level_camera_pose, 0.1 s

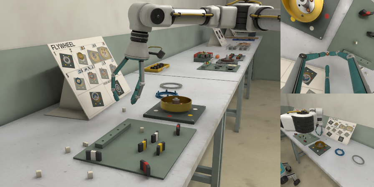R -33 286 972, -14 99 -1, -47 -7 -88, 35, tips 0 -11 200, 11 7 200, -41 24 200. Base. Camera 356, 0 26 96, 100 0 0
R492572493486599499453493412035t500500500i500500500m500500500 B500500500

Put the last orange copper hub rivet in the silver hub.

R495569495487599496470492405031t500502499i498497499
